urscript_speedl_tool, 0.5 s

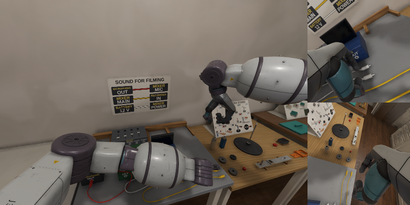R 292 330 491, -26 97 0, 97 26 -2, 12, tips 24 35 134, 26 81 135, 9 54 93. L 142 626 448, -5 99 13, 39 14 -91, 10, tips 24 -36 133, 26 -80 135, 9 -54 93. Base. Head -14 24. Camera 664, 0 41 91, 100 0 0

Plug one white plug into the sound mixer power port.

speedl(in_tool([0.000, 0.000, 0.000, 0.00, 0.00, 0.00]), a=5) # right
rq_move(228) # right
set_thumb([0.000, 0.000, 0.000]) # right
set_index([0.000, 0.000, 0.000]) # right
set_middle([0.000, 0.000, 0.000]) # right
speedl(in_tool([0.015, 0.003, 0.021, 0.00, 0.00, 0.00]), a=5) # left
rq_move(233) # left
set_thumb([0.000, 0.000, 0.000]) # left
set_index([0.000, 0.000, 0.000]) # left
set_middle([0.000, 0.000, 0.000]) # left
set_base([0.000, 0.000, 0.000])
set_head([0.00, 0.00])
